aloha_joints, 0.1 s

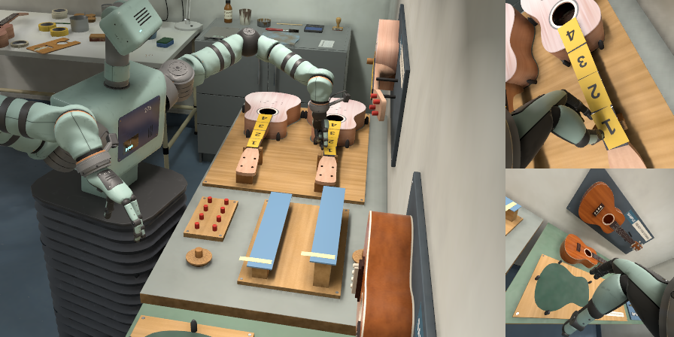R joints 55 136 -39 123 124 -62 54, 382 -433 287, 0 0 -100, 97 -25 0, 81, tips 13 -10 103, 18 89 104, 3 90 105. L joints 78 95 -84 93 -100 83 -62, 482 453 82, 41 -50 -76, 48 -59 65, 12, tips 12 -22 105, 13 -57 105, 5 -36 62. Torso joints 236. Base. Camera 1005 -1164 934, -38 79 -49, 90 44 2
[1.366, 1.654, -1.463, 1.631, -1.745, 1.456, -1.074, 0.15, 0.012, -0.022, 0.105, 0.013, -0.057, 0.105, 0.005, -0.036, 0.062, 0.951, 2.369, -0.686, 2.154, 2.156, -1.080, 0.950, 1.00, 0.013, -0.010, 0.103, 0.018, 0.089, 0.104, 0.003, 0.090, 0.105, 0.236, 0.000, 0.000, 0.000]

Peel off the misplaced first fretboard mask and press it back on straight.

[1.370, 1.657, -1.461, 1.633, -1.746, 1.462, -1.075, 0.15, 0.013, -0.021, 0.105, 0.012, -0.057, 0.105, 0.005, -0.036, 0.062, 0.951, 2.369, -0.686, 2.154, 2.156, -1.080, 0.950, 1.00, 0.013, -0.010, 0.103, 0.018, 0.089, 0.104, 0.003, 0.090, 0.105, 0.236, 0.000, 0.000, 0.000]
